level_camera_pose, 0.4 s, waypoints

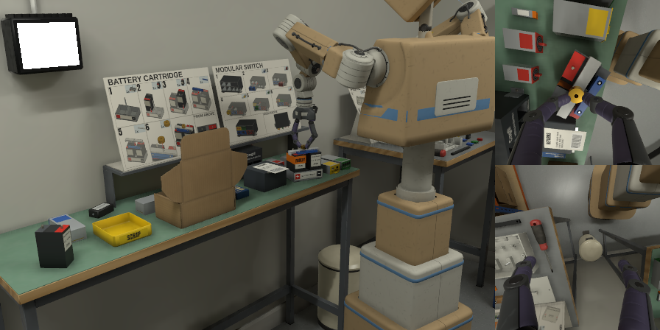R 701 425 2074, 0 100 0, -85 0 -52, 126, tips 0 -74 146, 0 74 147. L 205 469 1847, 0 100 0, 80 0 -59, 16, tips 0 15 145, 0 -18 146. Base. Camera 602, -1 28 96, 100 2 0
R675606769500600500415500448126t500500500i500500500 L551617712500600500580500441016t500500500i500500500 B500500500

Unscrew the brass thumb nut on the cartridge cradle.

L552617712500600500598500517001t500462474i500553456
